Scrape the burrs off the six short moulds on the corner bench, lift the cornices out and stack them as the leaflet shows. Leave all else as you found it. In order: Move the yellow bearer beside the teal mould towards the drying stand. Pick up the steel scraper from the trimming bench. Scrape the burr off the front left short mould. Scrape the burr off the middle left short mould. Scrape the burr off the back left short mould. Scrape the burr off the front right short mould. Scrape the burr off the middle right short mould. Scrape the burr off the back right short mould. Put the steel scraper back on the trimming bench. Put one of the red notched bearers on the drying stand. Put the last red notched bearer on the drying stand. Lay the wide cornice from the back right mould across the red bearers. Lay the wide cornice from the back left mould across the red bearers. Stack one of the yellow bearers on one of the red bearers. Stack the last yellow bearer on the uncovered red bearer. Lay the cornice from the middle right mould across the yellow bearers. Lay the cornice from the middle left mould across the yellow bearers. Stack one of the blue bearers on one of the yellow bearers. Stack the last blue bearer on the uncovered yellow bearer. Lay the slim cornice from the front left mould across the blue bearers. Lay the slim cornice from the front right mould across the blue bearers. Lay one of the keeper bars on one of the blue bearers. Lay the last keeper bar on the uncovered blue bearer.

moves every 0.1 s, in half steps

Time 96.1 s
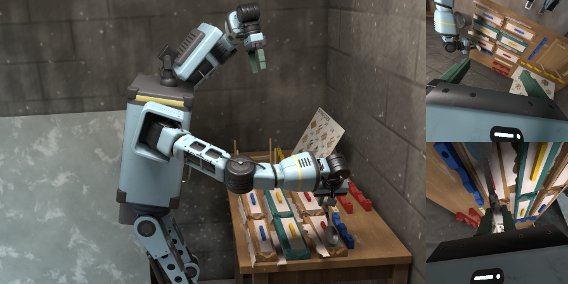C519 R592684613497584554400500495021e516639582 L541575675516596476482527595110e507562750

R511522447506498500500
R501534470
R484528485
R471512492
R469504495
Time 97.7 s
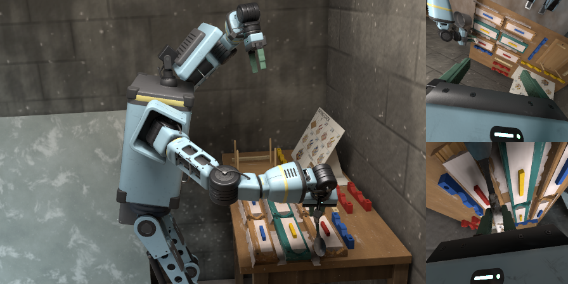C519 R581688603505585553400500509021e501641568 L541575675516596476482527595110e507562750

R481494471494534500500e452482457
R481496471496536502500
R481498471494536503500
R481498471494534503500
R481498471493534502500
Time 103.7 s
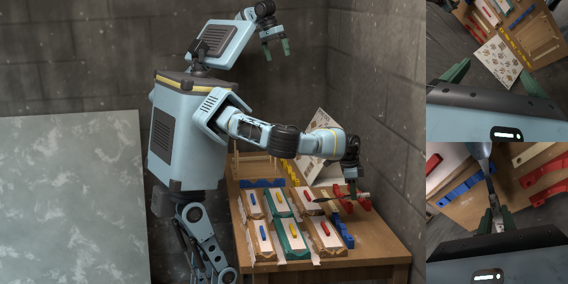C519 R625691637515599495529500596021e552620600 L568575749524596485443527578110e507562803

R514516461502536504500
R514516461502536504500
R513518463503536506500
R513518463503536506500
R513516460503538506500
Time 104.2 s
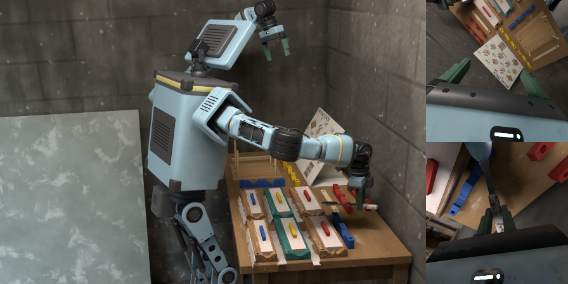C519 R629696626508599494560500580021e555623602 L568575749524596485443527578110e507562803

R513518463503536506500
R515518464503536506500
R514518461503536503500
R513518463503536503500
R513518463504536504500
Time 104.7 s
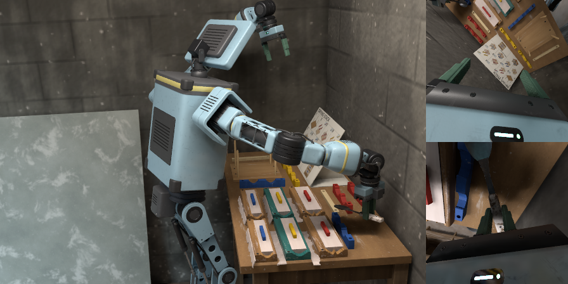C519 R632701615502600496584501554021e557627605 L568575749524596485443527578110e507562803

R515520464506536503500
R516520463504536501500
R516520463504536501500
R515520464504536501500
R515526467504534501500
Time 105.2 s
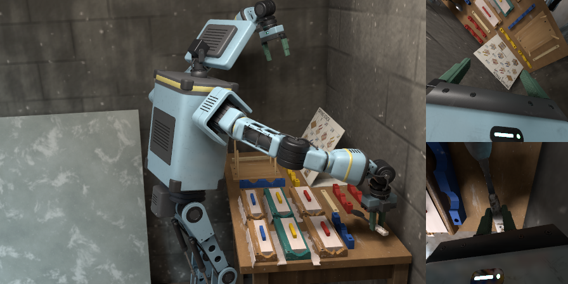C519 R636707605499600502597500523021e562633609 L568575749525596485443527578110e507562803

R511540477504524501500
R505548489503512500500
R501542496500504500500
R500530497499502499515
R499516499
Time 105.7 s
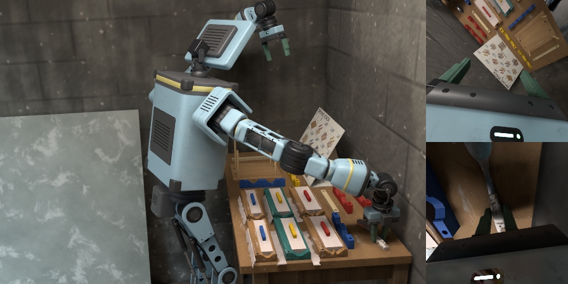C519 R637717603500600503599500514032e565640615 L568575749524596485443527578110e507562803

R500504500
hold
hold
hold
hold
R500474500
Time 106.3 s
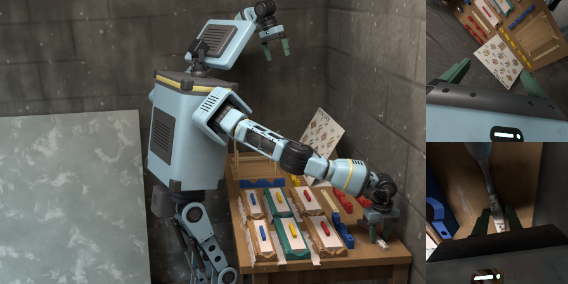C519 R637717603500600503599500514036e565640615 L568575749524596485443527578110e507562803

R502448504500500500504
R502434527501500499500
R502438559504500496500
R504458586504502493500e487468479
R504480603505502491500
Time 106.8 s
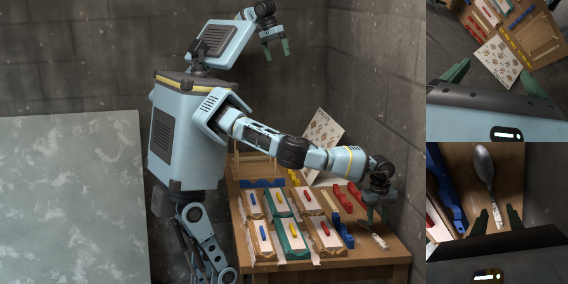C519 R638703614503600505599496513040e562631609 L568575749524596485443527578110e507562803

R505496612507502490500
R504502609507502490500
R503504610507502490500
R505502612507502490500
R505504612507502490500
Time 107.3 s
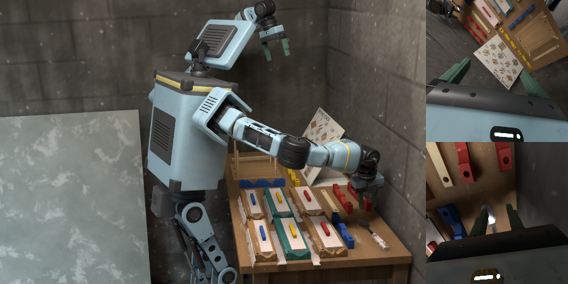C519 R640703644513599510598486511040e563633611 L568575749524596485443527578110e507562803

R505504612507502490500
R506504610504502490500
R506504610504504490500
R503504605505504491500
R503504593505502491500
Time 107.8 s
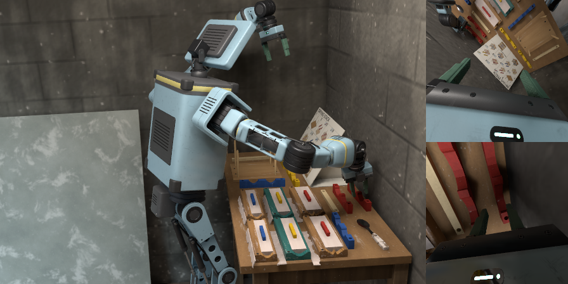C519 R641704675522597514597477507040e569641620 L568575749524596485443527578110e507562803

R503502569504502493500e516512529
R503502547503500494500
R501500523
hold
R501500499
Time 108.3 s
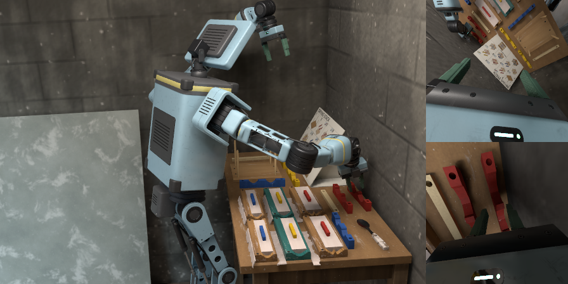C519 R642704686526595516596473506040e572643625 L568575749524596485443527578110e507562803

R501500499
hold
hold
R510518501500502500500
R517536502500504500500
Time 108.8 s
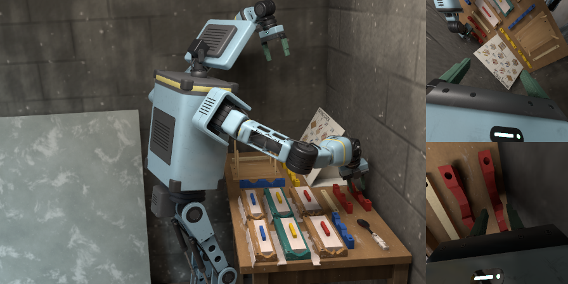C519 R644707686526595516596473505040e572644626 L568575749525596485443527578110e507562803

R516542504
R511534505
R506518505
R501506501
hold
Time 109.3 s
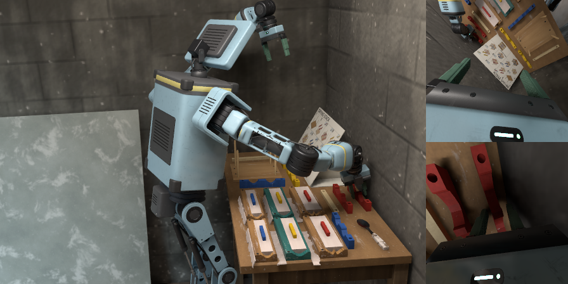C519 R646713687526595516596473504040e573647630 L568575749525596485443527578110e507562803

R500500500500500500460
hold
hold
hold
hold
hold
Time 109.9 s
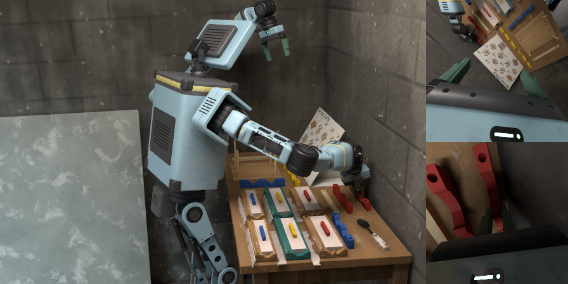C519 R646713687526595516596473504020e573647630 L568575749524596485443527578110e507562803

R499476499
R494448500500498500500
R479422502501494501500
R459414505500490503500
R438420507500484503500
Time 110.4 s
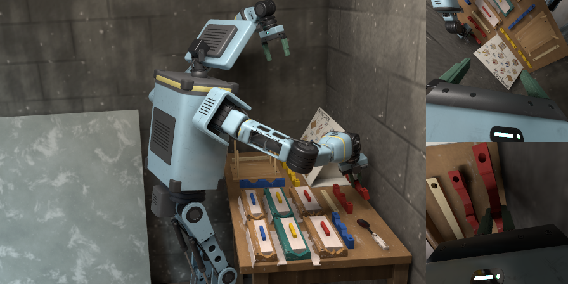C519 R641698687525595517596473508020e572642625 L568575749524596485443527578110e507562803

R418434511499480504500e483462459
R404454511497478506500e480466460
R396468514499474507500e479472464
R393480523499472507500
R396482531500470506500
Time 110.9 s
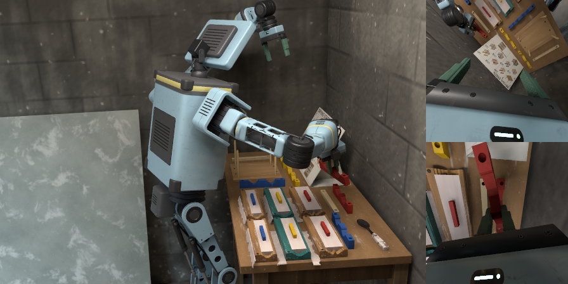C519 R615686692518596520593477530020e567634615 L568575749524596485443527578110e507562803

R399484542497468506500
R405482554497468506500
R410482563497468506500
R416482569496466507500
R421482574496466507500
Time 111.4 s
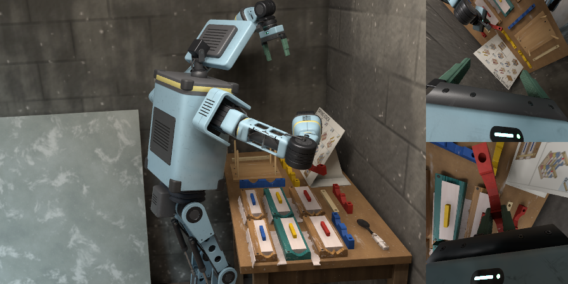C519 R590681707506597521580482557020e571637621 L568575749524596485443527578110e507562803

R429482578496466504500e542524578
R432480581496468504500e544520591
R434480584496468504500
R439484585496468504500
R442480588497468503500
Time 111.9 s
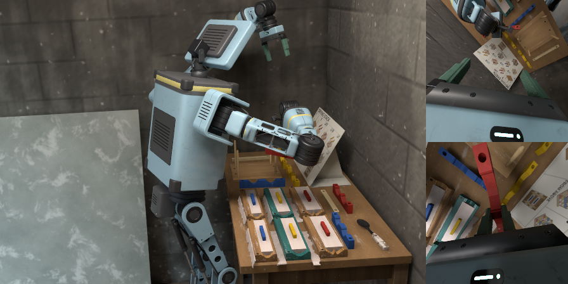C519 R572676730496598518560488579020e582643647 L568575749524596485443527578110e507562803

R443480589497468503500
R445482591496468502500e516492620
R447484591496468502500e513468614
R449482589496468502500e503464613
R449482589496470502500e492470613
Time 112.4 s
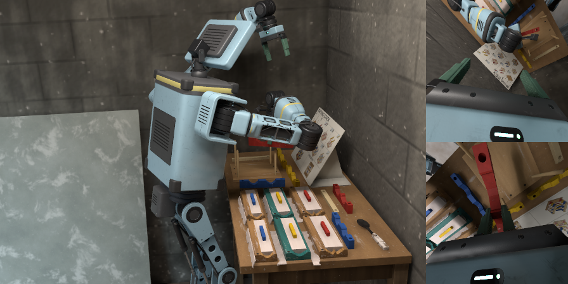C519 R558671755490599511533493594020e587639679 L568575750524596485443527578110e507562803

R447484591496470502500e486460611
R449488592496468502500e478458608
R450488591496468502500
R453492582496472502500
R458498573497474500500
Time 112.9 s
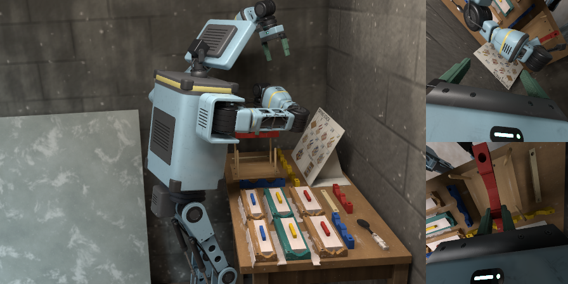C519 R544668779486599502505499600020e579631709 L568575750524596485443527578110e507562803

R470506555499482499500
R484510532500490500500
R493508513500496500500
hold
hold
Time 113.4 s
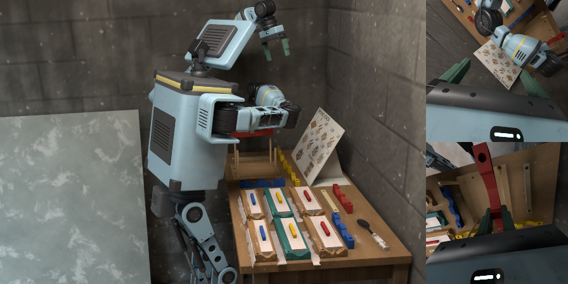C519 R540670788487599499495500600020e574630718 L568575749524596485443527578110e507562803

hold
R505510515
R509520531500502500500
R508526527
R503528517
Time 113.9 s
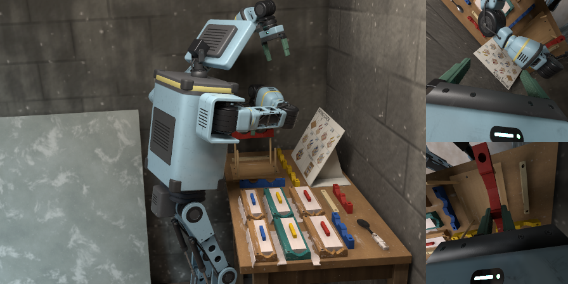C519 R541674793487599499496500600020e572631721 L568575750524596485443527578110e507562803

R502530507
R501528501
R501516499
hold
hold
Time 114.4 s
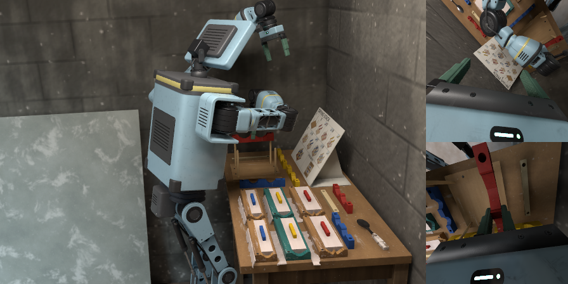C519 R541679793487599500496500600020e571634721 L568575749524596485443527578110e507562803

R501518501
R501540501
R500562500
R500574500e494532495
R500582500e493534493
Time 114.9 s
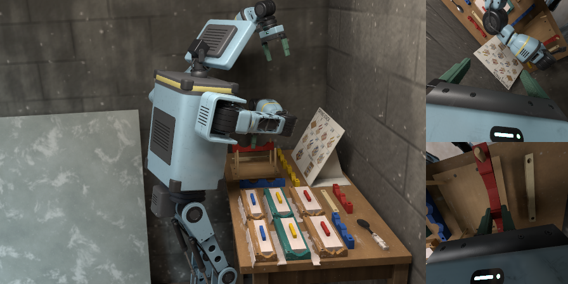C519 R541694793487599499496500600020e570640720 L568575750524596485443527578110e507562803

R501578501e490536496
R501568501e489532497
R500558500e489526497
R500540500
R500526500500502500512
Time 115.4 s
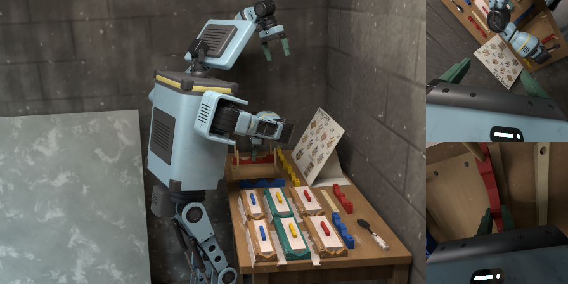C519 R541709793487599499496500600021e567648719 L568575749524596485443527578110e507562803

R500512500
hold
hold
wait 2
R500474500
R501448499500498500500
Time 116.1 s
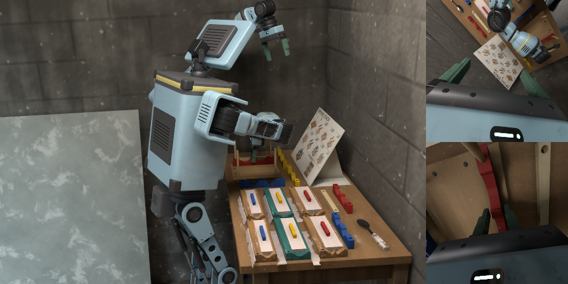C519 R541708793487599499497500600032e567648719 L568575750524596485443527578110e507562803

R505426489500496500500
R508418474500492500508
R520436444500482500500e543466458
R530464416500472500500
R534488400499468501500
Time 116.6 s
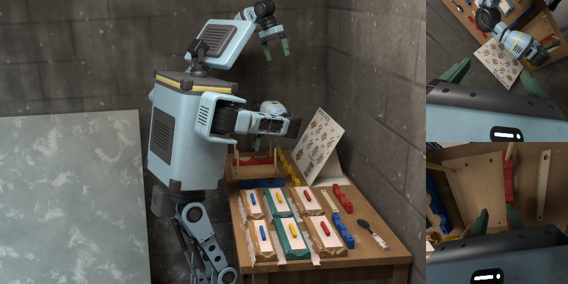C519 R545691782487599499483499599040e576640710 L568575750525596485443527578110e506562803

R535500396499466501500
R535506396499466501500
R534510397499466501500
R535514399497466500500e527494407
R540516400497466500500e521490405
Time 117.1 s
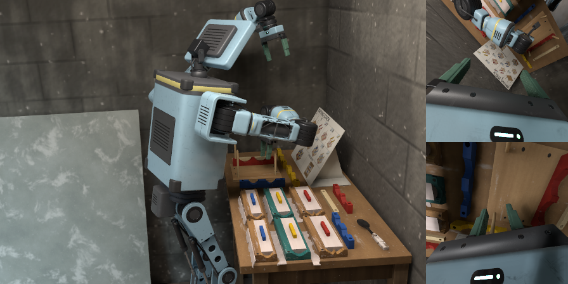C519 R554692754488599494453500588040e586640684 L568575749525596485443527578110e507562803

R545514403499466501500e514490403
R550514404499466501500
R553514407500466500500
R557512411499464499500
R561512415497464500500
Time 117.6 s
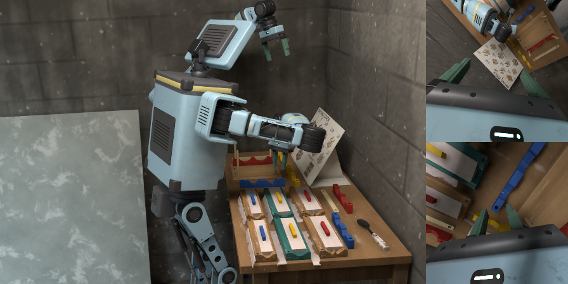C519 R568696728491599491427500568040e587637658 L568575749524596485443527578110e507562803

R566514416499464501500
R570514420500466500500
R574512424500466500500e483478434
R579512428499464499500e484478444
R583512435500464500500e483484454
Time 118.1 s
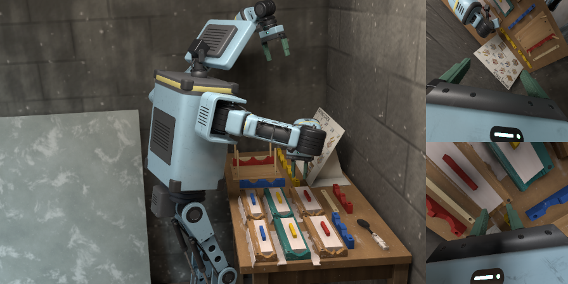C519 R587699706495599488409500541040e582632637 L568575749525596485443527578110e507562803

R587514440499466501500e485488464
R592512444500466500500
R591512448499468499500
R593512454499468499500
R588510462500470500500
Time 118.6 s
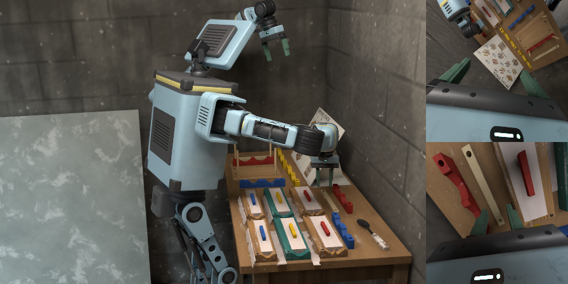C519 R612703690498599486401500510040e579630631 L568575749524596485443527578110e507562803

R578508470500474500500
R560506480501482499500
R541504489500488497500
R521502495
R506500500500498500500
